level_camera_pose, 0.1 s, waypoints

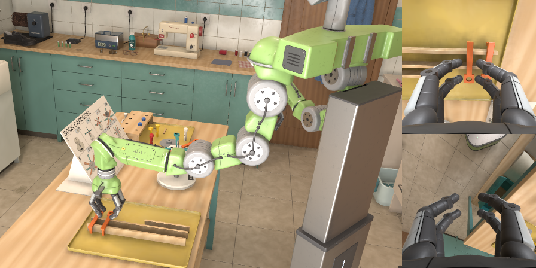R 360 756 1720, 0 100 0, -90 0 -43, 34, tips 18 -25 146, 18 25 146, -18 25 146, -18 -24 147. L -266 877 1182, 0 100 0, -99 0 16, 25, tips 18 20 147, 18 -21 146, -18 -20 147, -18 20 147. Base. Camera 1809, 3 43 90, 100 -7 0
R590689680500600500410500457034t500500500i500500500m500500500r500500500 L433719546500600500401500516025t500500500i500500500m500500500r500500500 B500500500

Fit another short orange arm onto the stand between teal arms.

L434719546500600499401500516021i500501500
